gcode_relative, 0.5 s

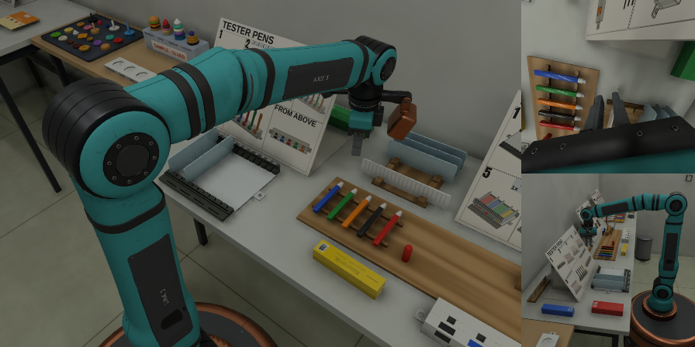R 611 95 98, -1 1 -100, 75 67 0, 16. Base. Camera 36 -436 734, 37 63 -68, 84 -54 -5

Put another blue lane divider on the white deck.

G91 G1 X100.7 Y-53.7 Z-0.8 A-0.2 B0.0 C-16.9 S16.0
